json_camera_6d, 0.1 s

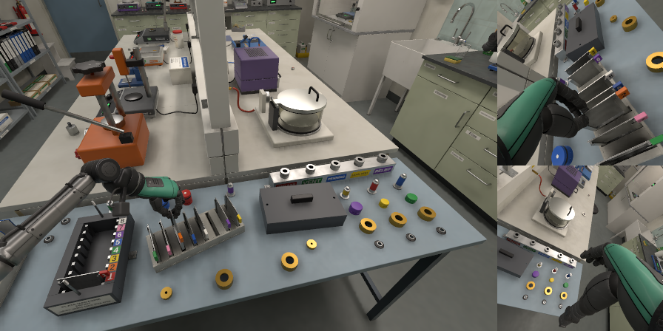R 399 -159 336, 0 75 66, -4 -66 75, 96, tips 15 -12 123, 21 106 124, 4 106 125, -13 107 122, -28 104 102. L -212 132 650, -1 74 67, -88 32 -36, 0, tips 15 -40 124, 24 -53 125, 6 -52 125, -10 -40 64, -21 -39 58. Base. Head -2 41. Camera 649, 0 -75 -66
{"right": {"position": [0.399, -0.159, 0.336], "rotation": [-0.999, 0.025, -0.029, -0.038, -0.657, 0.753], "gripper": 0.096, "thumb": [0.015, -0.012, 0.123], "index": [0.021, 0.106, 0.124], "middle": [0.004, 0.106, 0.125], "ring": [-0.013, 0.107, 0.122], "little": [-0.028, 0.104, 0.102]}, "left": {"position": [-0.212, 0.132, 0.650], "rotation": [0.482, 0.588, -0.649, -0.876, 0.317, -0.364], "gripper": 0.000, "thumb": [0.015, -0.040, 0.124], "index": [0.024, -0.053, 0.125], "middle": [0.006, -0.052, 0.125], "ring": [-0.010, -0.040, 0.064], "little": [-0.021, -0.039, 0.058]}, "base": [0.000, 0.000, 0.000], "head": [-0.037, 0.716]}

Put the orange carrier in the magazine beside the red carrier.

{"right": {"position": [0.399, -0.159, 0.336], "rotation": [-0.999, 0.024, -0.029, -0.038, -0.657, 0.753], "gripper": 0.096, "thumb": [0.015, -0.012, 0.123], "index": [0.021, 0.106, 0.124], "middle": [0.004, 0.106, 0.125], "ring": [-0.013, 0.107, 0.122], "little": [-0.028, 0.104, 0.102]}, "left": {"position": [-0.212, 0.093, 0.614], "rotation": [0.498, 0.582, -0.643, -0.867, 0.327, -0.375], "gripper": 0.000, "thumb": [0.017, -0.058, 0.116], "index": [0.022, -0.045, 0.121], "middle": [0.006, -0.043, 0.120], "ring": [-0.010, -0.040, 0.061], "little": [-0.021, -0.039, 0.056]}, "base": [0.000, 0.000, 0.000], "head": [-0.037, 0.716]}
